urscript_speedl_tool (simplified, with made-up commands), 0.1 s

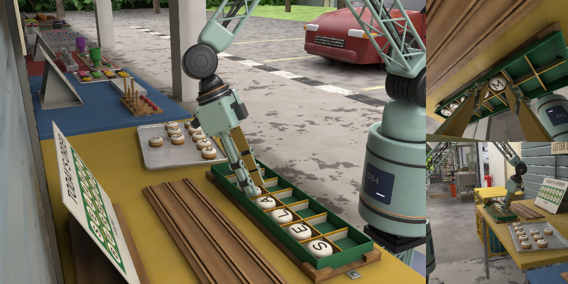R 98 480 943, 40 91 -15, 34 1 94, 53. Camera 532, 0 36 93, 100 1 0

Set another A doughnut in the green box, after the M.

speedl(in_tool([-0.035, 0.013, -0.083, 0.00, 0.00, 0.00]), a=5)
rq_move(178)
